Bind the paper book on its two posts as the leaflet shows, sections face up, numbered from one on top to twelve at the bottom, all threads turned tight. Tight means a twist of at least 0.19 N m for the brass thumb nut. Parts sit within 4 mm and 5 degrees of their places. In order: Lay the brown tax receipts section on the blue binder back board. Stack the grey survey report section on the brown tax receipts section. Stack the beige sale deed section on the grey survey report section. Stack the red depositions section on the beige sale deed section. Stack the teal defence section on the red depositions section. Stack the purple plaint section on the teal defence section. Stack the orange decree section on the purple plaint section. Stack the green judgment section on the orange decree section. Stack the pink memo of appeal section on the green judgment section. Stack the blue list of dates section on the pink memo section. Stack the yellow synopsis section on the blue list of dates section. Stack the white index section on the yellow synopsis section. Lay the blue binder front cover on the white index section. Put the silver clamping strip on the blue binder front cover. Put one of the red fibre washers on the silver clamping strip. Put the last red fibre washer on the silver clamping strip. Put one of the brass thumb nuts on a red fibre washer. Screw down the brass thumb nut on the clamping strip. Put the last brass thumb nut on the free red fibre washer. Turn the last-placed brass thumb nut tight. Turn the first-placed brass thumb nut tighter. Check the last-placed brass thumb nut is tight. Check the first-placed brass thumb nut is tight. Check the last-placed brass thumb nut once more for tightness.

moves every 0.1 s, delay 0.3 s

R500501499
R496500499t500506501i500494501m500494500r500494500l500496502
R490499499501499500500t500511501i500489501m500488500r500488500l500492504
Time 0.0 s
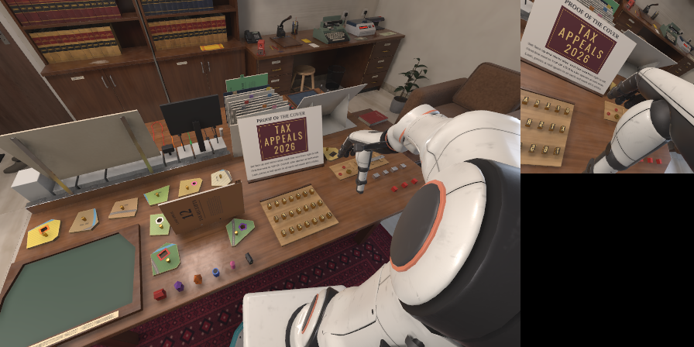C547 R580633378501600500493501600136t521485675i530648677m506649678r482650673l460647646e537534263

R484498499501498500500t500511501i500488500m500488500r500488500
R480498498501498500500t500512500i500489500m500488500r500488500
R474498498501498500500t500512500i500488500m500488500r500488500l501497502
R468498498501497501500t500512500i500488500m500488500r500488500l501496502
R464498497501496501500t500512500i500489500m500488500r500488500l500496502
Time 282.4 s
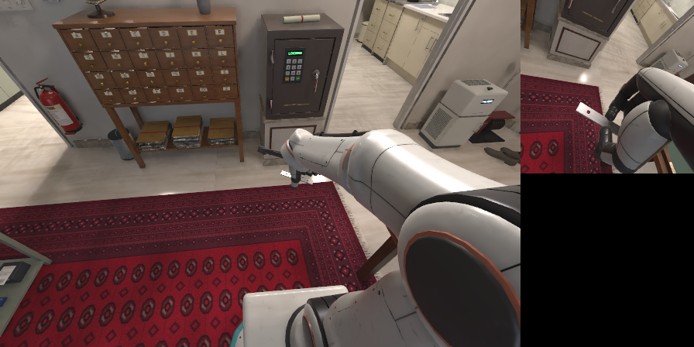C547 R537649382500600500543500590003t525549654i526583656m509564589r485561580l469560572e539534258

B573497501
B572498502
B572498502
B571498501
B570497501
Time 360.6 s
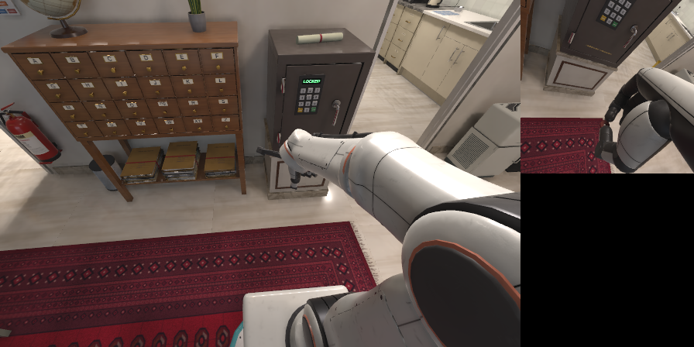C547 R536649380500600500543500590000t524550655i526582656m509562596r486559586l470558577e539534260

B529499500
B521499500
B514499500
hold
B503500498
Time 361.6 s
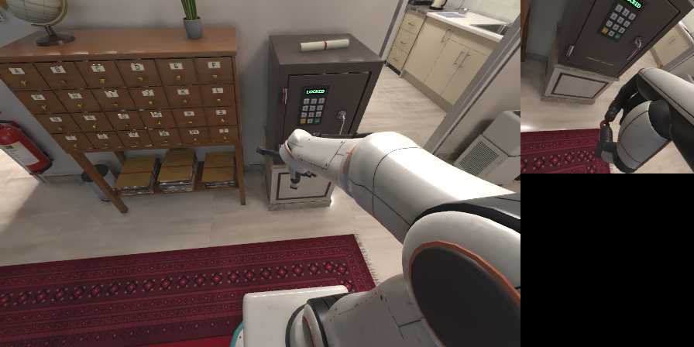C547 R536649381500600500544500590000t524550655i526582656m509562596r486559586l470558577e539534261

B528499461
B532499455
B536498450
B540498444
B543498439
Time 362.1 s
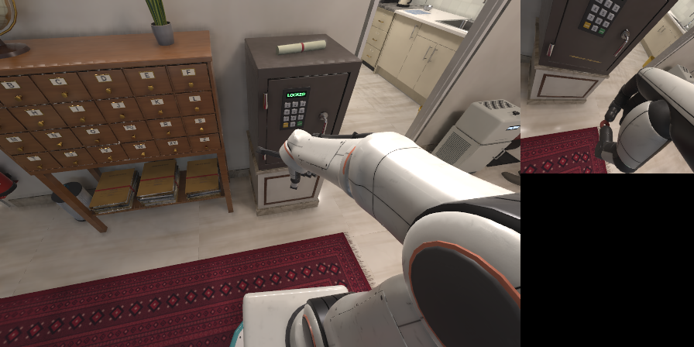C547 R536649380500600500543500590000t524550655i526582656m509562596r486559586l470558577e539534260

B546497435
B549497431
B552496426
B554496424
B556496421
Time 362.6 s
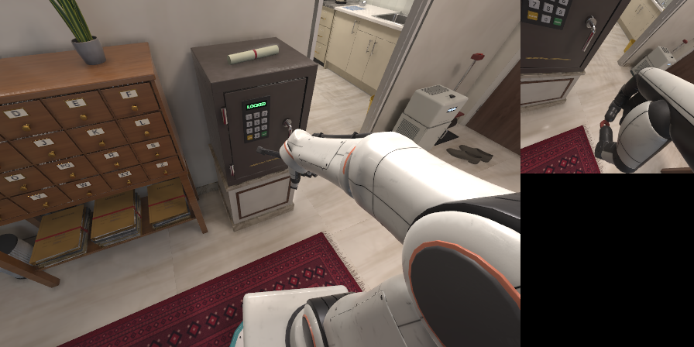C547 R536649380500600500543500590000t524550655i526582656m509562596r486559586l470558577e539534260

B557496419
B559496418
B560496417
B559495417
B558495417
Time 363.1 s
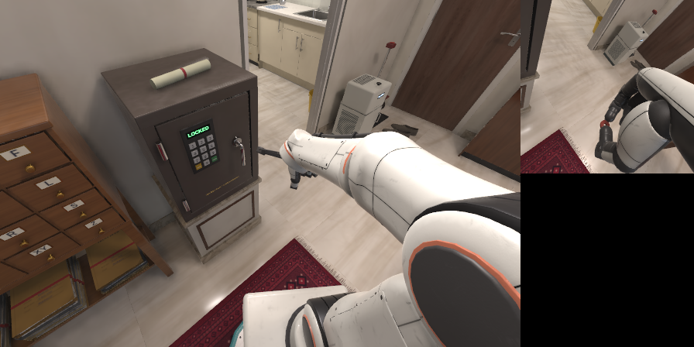C547 R536649380500600500543500590000t524550655i526582656m509562596r486559586l470558577e539534260

B558495418
B558496418
B556496421
B556496422
B554496424
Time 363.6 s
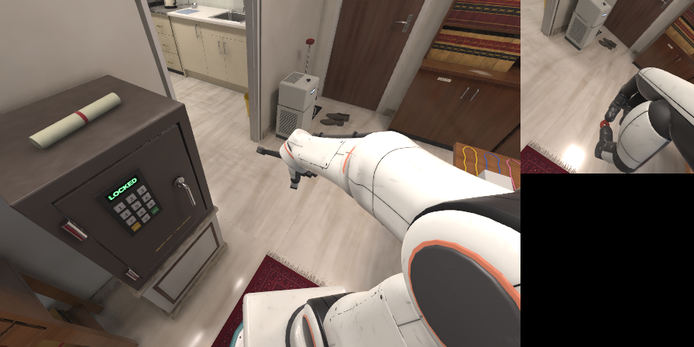C547 R536649380500600500543500590000t524550655i526582656m509562596r486559586l470558577e539534260

B551497427
B548497432
B546497436
B543498440
B538498446
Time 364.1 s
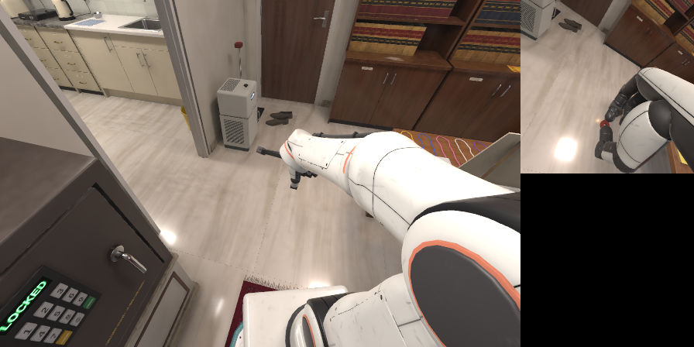C547 R536649380500600500543500590000t524550655i526582656m509562596r486559586l470558577e539534260

B535498450
B531499457
B527499462
B522499468
B518500474
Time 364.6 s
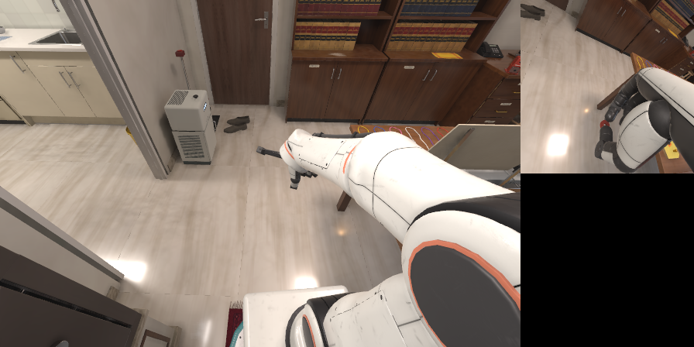C547 R536649380500600500543500590000t524550655i526582656m509562596r486559586l470558577e539534260

B513500482
B509500488
hold
B503500499
B505500500
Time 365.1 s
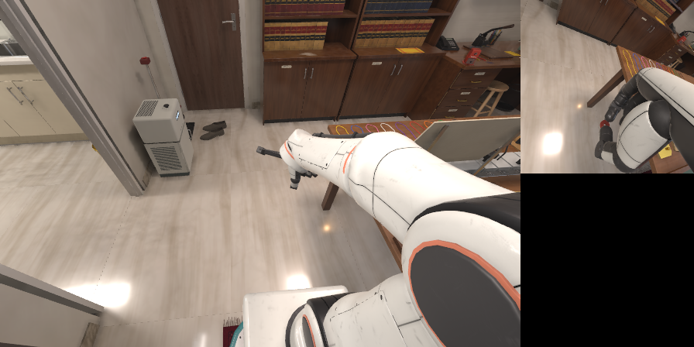C547 R536649380500600500543500590000t524550655i526582656m509562596r486559586l470558577e539534260

B509500500
B514500500
B518500501
B522500501
B526500500
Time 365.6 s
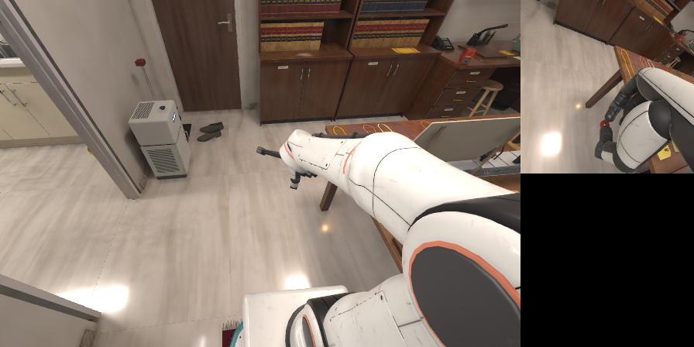C547 R536649380500600500543500590000t524550655i526582656m509562596r486559586l470558577e539534260

B530500500
B535500500
B539500500
B542500501
B544500500
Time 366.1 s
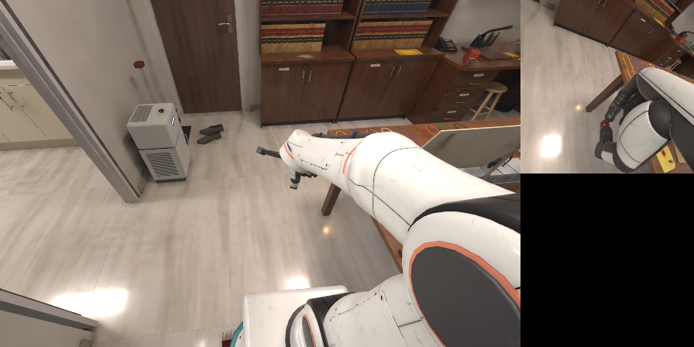C547 R536649380500600500543500590000t524550655i526582656m509562596r486559586l470558577e539534260

B547500501
B551500501
B555500500
B559500500
B561500501
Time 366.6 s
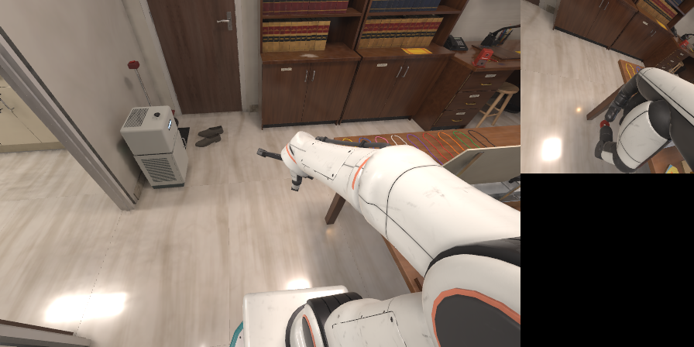C548 R536648374500600501544500590000t524550655i526582656m509562596r486559586l470558577e540533247

B564500501
B565500501
B568500501
B569500501
B570500500
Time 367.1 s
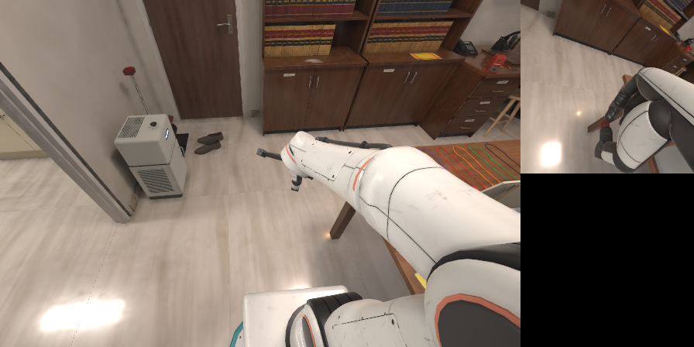C548 R536649374500600500544500590000t524550655i526582656m509562596r486559586l470558577e540533247

B572500500
B573500501
B572501501
B573499500
B576500501
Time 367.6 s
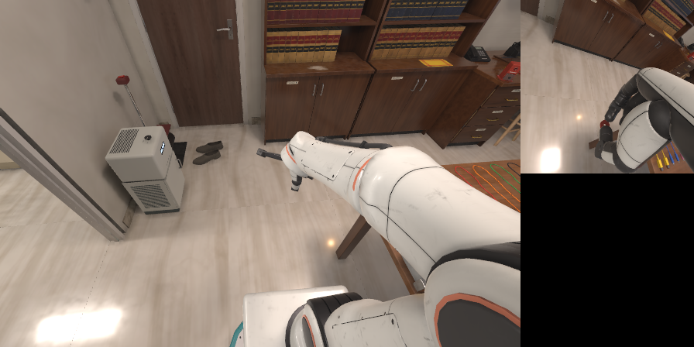C548 R537648375500600500543499590000t524550655i526582656m509562596r486559586l470558577e541533250

B576500501
B574500501
B575500501
B573500501
B572500501
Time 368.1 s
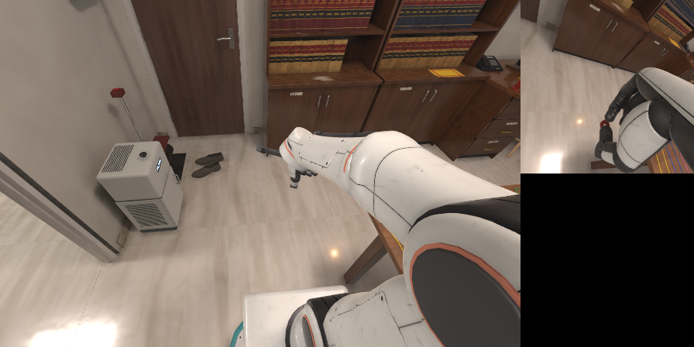C547 R536648380500600500544500590000t524550655i526582656m509562596r486559586l470558577e539532259

B571500500
B571500500
B569500501
B567500501
B565500501
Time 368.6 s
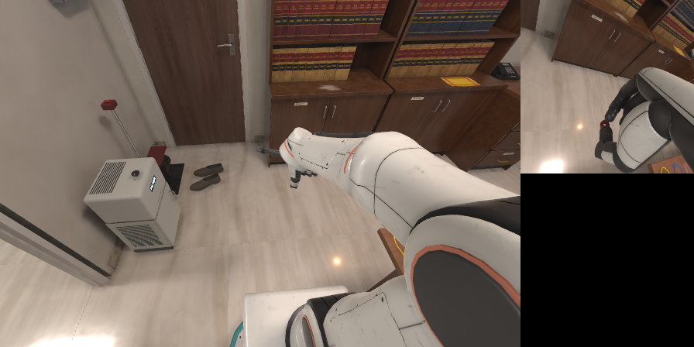C547 R536648380500600500543500590000t524550655i526582656m509562596r486559586l470558577e539532259

B564500501
B560500500
B558500500
B554500501
B551500501
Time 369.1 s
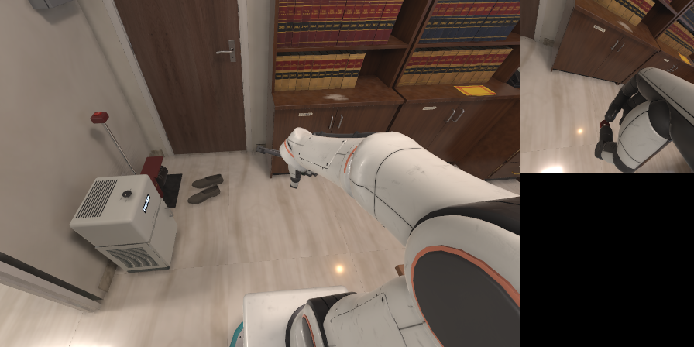C547 R536648380500600500543500590000t524550655i526582656m509562596r486559586l470558577e539532259

B548500500
B545500500
B541500501
B537501501
B533500500
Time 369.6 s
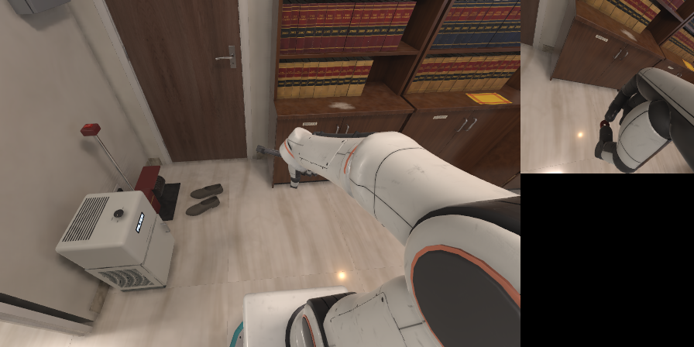C547 R536648380500600500544500590000t524550655i526582656m509562596r486559586l470558577e539532259

B530500500
B526500500
B522500500
B518500500
B513500500
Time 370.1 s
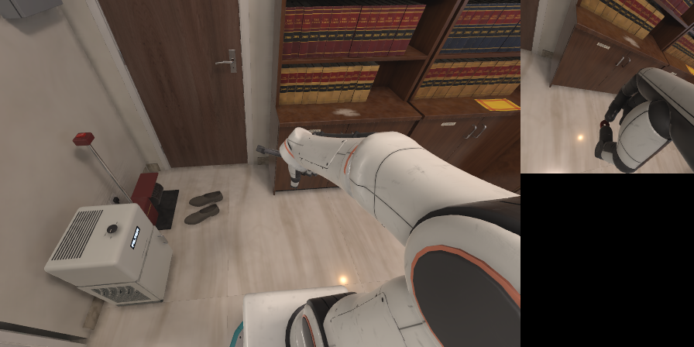C547 R536648380500600500544500590000t524550655i526582656m509562596r486559586l470558577e539532259

B509500500
B505500500
B502500499
B504500494
B510500487
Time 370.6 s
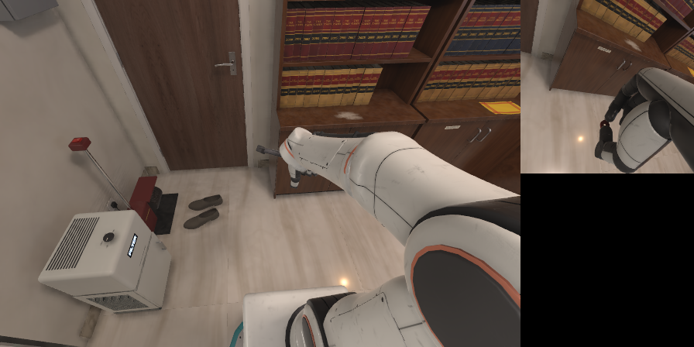C547 R536648380500600500544500590000t524550655i526582656m509562596r486559586l470558577e539532259

B516500480
B521500474
B525499468
B530499461
B534498454
